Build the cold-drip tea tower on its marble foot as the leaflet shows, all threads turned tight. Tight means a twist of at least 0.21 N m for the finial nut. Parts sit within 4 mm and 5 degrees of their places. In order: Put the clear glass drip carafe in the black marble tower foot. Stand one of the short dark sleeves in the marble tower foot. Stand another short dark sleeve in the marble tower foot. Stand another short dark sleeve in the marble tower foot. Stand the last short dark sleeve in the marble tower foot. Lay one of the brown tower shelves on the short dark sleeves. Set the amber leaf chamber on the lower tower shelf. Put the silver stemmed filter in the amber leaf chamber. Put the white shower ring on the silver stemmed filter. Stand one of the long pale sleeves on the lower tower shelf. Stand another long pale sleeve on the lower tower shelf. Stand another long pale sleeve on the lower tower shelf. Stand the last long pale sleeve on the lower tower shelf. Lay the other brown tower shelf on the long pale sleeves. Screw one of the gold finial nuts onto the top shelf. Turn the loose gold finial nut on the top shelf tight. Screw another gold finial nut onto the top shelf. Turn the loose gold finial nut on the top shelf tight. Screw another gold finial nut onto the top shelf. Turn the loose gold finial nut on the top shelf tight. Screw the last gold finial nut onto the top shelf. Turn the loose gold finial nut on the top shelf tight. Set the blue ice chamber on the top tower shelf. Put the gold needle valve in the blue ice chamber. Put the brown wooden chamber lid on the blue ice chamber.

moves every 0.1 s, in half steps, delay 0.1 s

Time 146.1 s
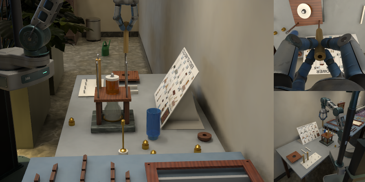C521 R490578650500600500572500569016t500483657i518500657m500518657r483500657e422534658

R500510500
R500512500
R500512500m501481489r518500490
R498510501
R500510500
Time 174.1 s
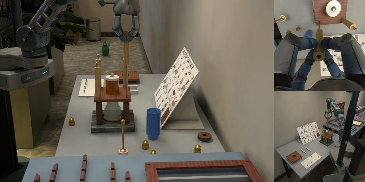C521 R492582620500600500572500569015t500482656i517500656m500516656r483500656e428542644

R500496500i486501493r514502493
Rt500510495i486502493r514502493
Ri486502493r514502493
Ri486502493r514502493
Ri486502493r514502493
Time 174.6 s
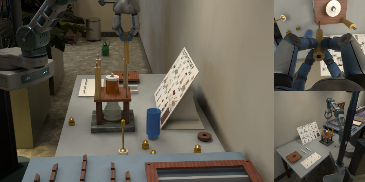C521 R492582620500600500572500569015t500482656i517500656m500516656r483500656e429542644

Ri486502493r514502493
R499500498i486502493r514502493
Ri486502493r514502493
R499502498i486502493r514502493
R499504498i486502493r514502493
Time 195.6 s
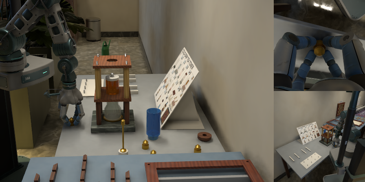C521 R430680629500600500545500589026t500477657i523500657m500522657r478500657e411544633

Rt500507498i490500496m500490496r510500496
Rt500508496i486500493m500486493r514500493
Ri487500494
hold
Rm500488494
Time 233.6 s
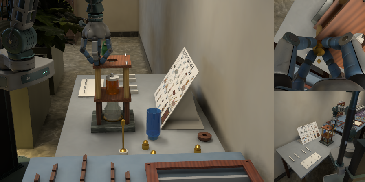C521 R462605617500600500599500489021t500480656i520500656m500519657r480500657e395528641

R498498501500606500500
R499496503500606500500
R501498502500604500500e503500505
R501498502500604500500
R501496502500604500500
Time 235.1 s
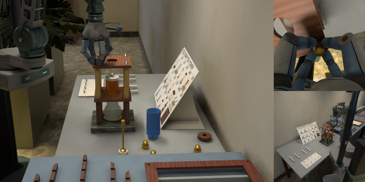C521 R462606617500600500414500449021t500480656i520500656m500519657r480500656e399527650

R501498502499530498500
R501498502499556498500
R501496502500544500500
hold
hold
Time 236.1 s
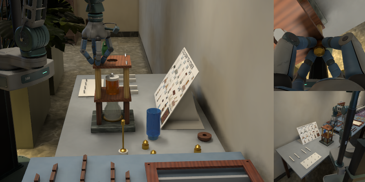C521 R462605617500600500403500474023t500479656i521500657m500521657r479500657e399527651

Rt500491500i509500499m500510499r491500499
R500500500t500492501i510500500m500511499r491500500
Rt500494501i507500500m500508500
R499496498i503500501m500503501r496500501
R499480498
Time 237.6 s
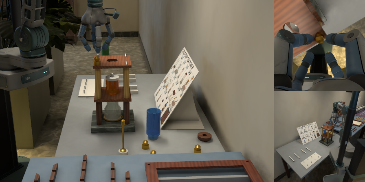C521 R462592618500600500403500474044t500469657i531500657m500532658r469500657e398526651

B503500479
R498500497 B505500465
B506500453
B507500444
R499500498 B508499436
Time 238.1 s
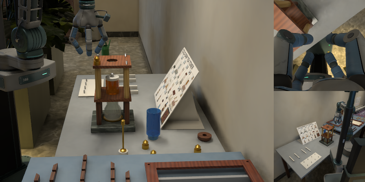C521 R454592602500600500401500486044t500469657i531500657m500532658r469500657e395526645

B509499430
B510499427
R499500498 B510499427
B509499427
B509499430
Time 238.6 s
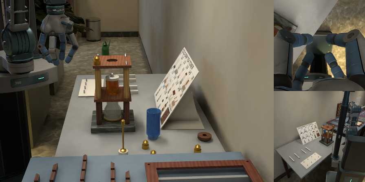C521 R430592571500600500401500513044t500469657i531500657m500532658r469500657e386526628

B509499437
B508499445
B506500455
B504500466
R501498502 B503500478
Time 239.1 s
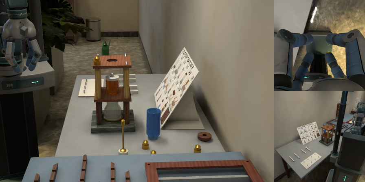C521 R405592551500600500406500534044t500469657i531500657m500532658r469500657e374526616

hold
R504500502 B505500501
B514500508
B526500513
B536500518
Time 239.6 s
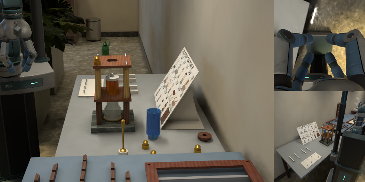C521 R406591547500600500407500536044t500469657i531500657m500532658r469500657e373526612

B545501522
B553501527
B559501528
B562502529
B564502530
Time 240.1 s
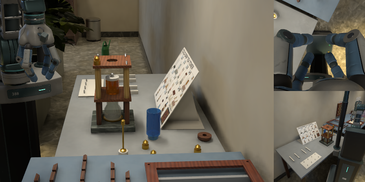C521 R430592527500600500404500527044t500469657i531500657m500532658r469500657e390526591

B564502529
R502500499 B562502527
B558501526
B551501522
B543501520
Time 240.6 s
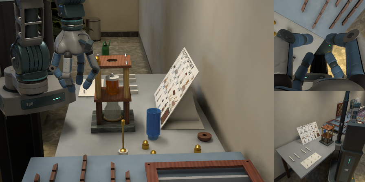C521 R461592506500600500401500517044t500469657i531500657m500532658r469500657e415526565

B534501516
R497498502 B524500510
B512500504
hold
hold
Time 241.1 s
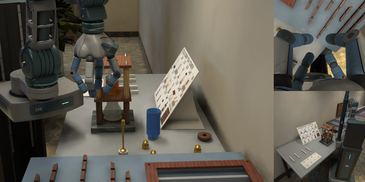C521 R474592499500600500401500512044t500469657i531500657m500532658r469500657e427526554

R500500500
hold
hold
hold
R511490515500492500500t500491500i509500500m500509500r491500500
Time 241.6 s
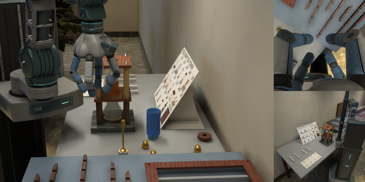C521 R474592499500600500401500512044t500469657i531500657m500532658r469500657e427526554

R524482533500482500500
R541482555500474500500
R554490568500470500500
R559500577500466500500
R561506580500464500500
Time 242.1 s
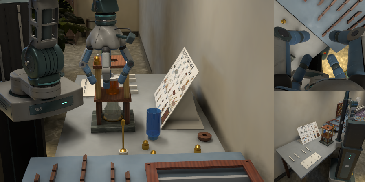C521 R483588511500600500400500492061t500460657i540500658m500540658r460500657e429526558

R559512581500464500500
R561518580500464500500
R560526579500464500500
R556534576502464499500
R553546571502464499500
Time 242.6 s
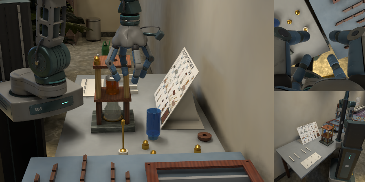C521 R499593533500600499409500459062t500460657i540500658m500541658r460500657e434526565

R550554566502464499500
R545568557500464500500
R540578549500464500500
R533584541502464499500
R530588536501464497500
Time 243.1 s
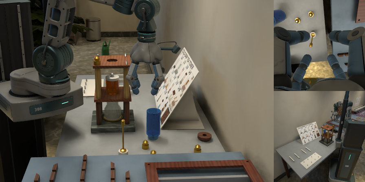C521 R511611549499600500428499431062t500460657i540500658m500541658r460500657e444527568

R527590531501464497500
R525592527499464498500e546520492
R519592521499464498500
R513588514501466497500
R509576508501470497500
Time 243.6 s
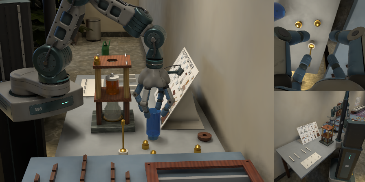C521 R517635556499600500455499411062t500460657i540500658m500541658r460500657e456532568

R505564504499476498500
R501550502500482500500
R500538500502488499500
R502520499
R499506498
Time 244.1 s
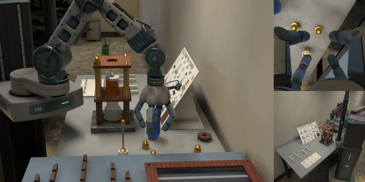C521 R519650558499600500471500404062t500460657i540500658m500541658r460500657e465537566

hold
hold
R500508500500494500500
R500518500500486500500
R499528503500478500500
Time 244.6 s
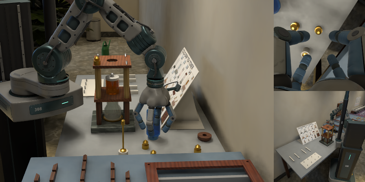C521 R519652558500600500476500403062t500460657i540500658m500541658r460500657e466538566

R499534503500472500500
R498538501500468500500
R500538500499468498500
R498538501499470498500
R499536503500470500500
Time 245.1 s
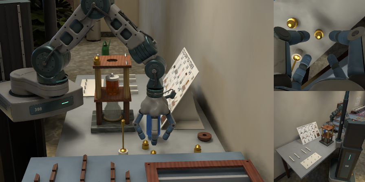C521 R519661558500600500501500400062t500460657i540500658m500541658r460500657e470542565

R499532503500474500500
R498526501500478500500
R498520501500484500500
R500514500500490500500
R502508499500494500500
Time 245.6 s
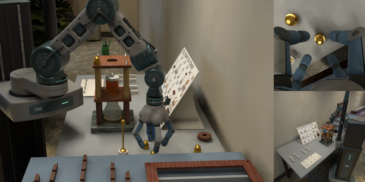C521 R518668558499600500521500402062t500460657i540500658m500541658r460500657e474546564

R500502500
hold
hold
R500514500t500505500i494500500m500493500r506500500
R500530500t500511500i488500500m500487500r512500500
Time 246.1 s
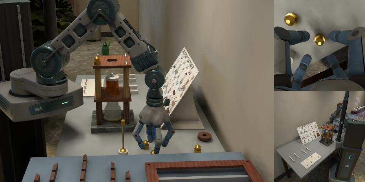C521 R518669558500600500523500403062t500460657i540500658m500541658r460500657e475547564

R500540500t500511500i488500500m500487500r512500500
R500540500t500511500i488500500m500487500r512500500
R500534500t500511500i488500500m500488499r512500500
R500524500t500507500i495500500m500494499r505500500
R500512500t500505500i494500500m500495500r505500500
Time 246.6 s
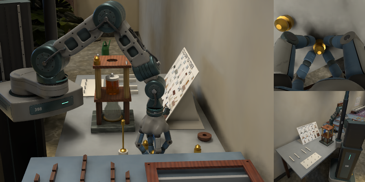C521 R518679558499600500523500403027t500477657i523500658m500522658r477500658e480552564

Rt500502499i496500498m500496498r504500498
R500502500t500506497i488500495m500488495r511500495
Rt500511494i482500491m500481490r518500491
Rt500512494i481500490m500480490r519500491
Rr518500491
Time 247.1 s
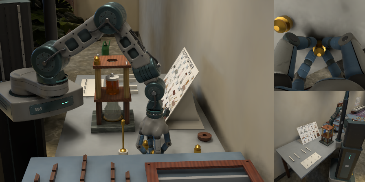C521 R518680558499600500523500403022t500479656i520500657m500520657r480500657e481554564

Rr517500491
Rt500510495i483500491
hold
hold
R500476500
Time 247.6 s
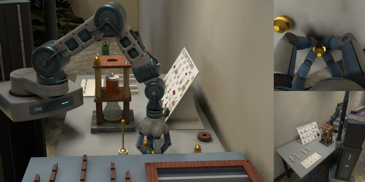C521 R518680558499600500523500403021t500480656i520500657m500520657r480500657e481554564

R498450501500496500500
R494426506501486497500
R487412510500474500500
R481402516500466500500
R478400522501464502500
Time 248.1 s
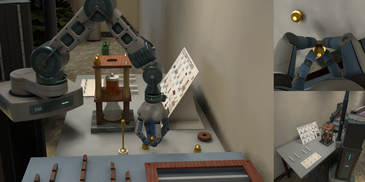C521 R517663560501600500536500407021t500480656i520500657m500520657r480500657e472544565

R476402530501464502500
R477406536499464503500
R478410545499464503500
R480414553501464502500
R479420563501464502500
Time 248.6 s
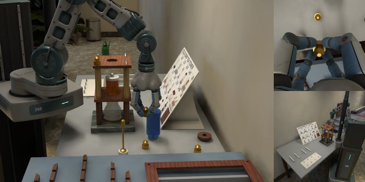C521 R511638569501600500564500424021t500480656i520500657m500520657r480500657e454531570

R480424569501464502500
R479426572499464503500
R479428575500464500500
R475430577500464500500
R473432576501464502500
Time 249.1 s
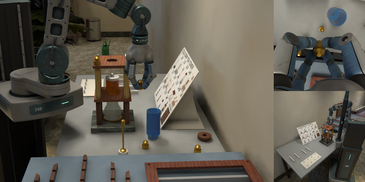C521 R504616590501600500587499451021t500480656i520500657m500520657r480500657e437525575

R471434577499464503500
R471436577499464503500
R470438575501464502500
R470444571501466502500
R473454562501470502500
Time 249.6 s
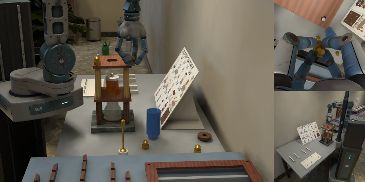C521 R497601608501600500598499479021t500480656i520500657m500520657r480500657e432525578

R478464554500474500500
R483480542500482500500
R486492531501482502500
R491498517501452502500
R498500504500414500500
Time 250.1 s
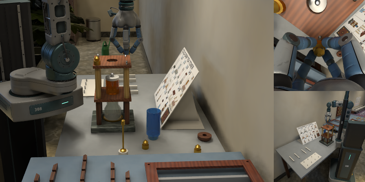C521 R492595620500600500600500503021t500480656i520500657m500520657r480500657e431525579

R499500498500396500500
R500500500500394500500
R500500500500394500500
R500498500500394500500
R499498498500394500500
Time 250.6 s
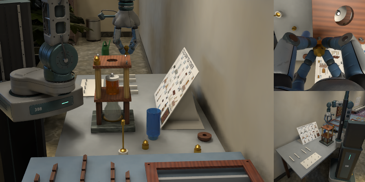C521 R491595620500600500556500583021t500480656i520500657m500520657r480500657e432525578

R500500500500394500500
R500500500500394500500
R500498500500394500500
R500498500500392500500
R500500500500392500500
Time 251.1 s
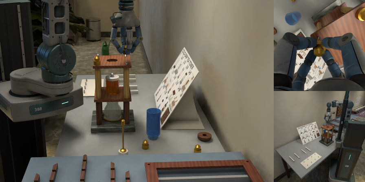C521 R491595620500600500462500592021t500480656i520500657m500520657r480500657e433525578

R500500500499394498500
R500498500499394498500
R499498498500394500500
R500500500500394500500
R500500500500394500500
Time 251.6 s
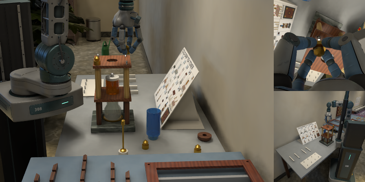C521 R492595619500600500400500509021t500480656i520500657m500520657r480500657e433525577

R498498501500400500500
R498498501500436500500
R500500500
R500500500502496499500
hold
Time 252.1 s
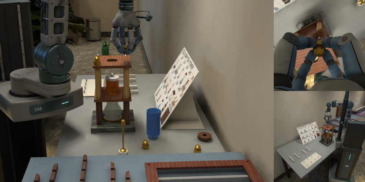C521 R492595620500600500408500462021t500480656i520500657m500520657r480500657e433525577

hold
R499520498
R499540498
R499540498
R500530500500500500500
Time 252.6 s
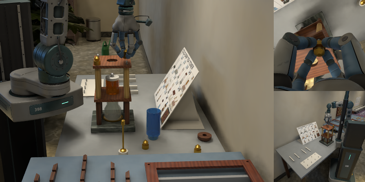C521 R491600619500600500408500462021t500480656i520500657m500520657r480500657e433525577

R500516500
hold
hold
R500504500500504500500
R500510500500514500500
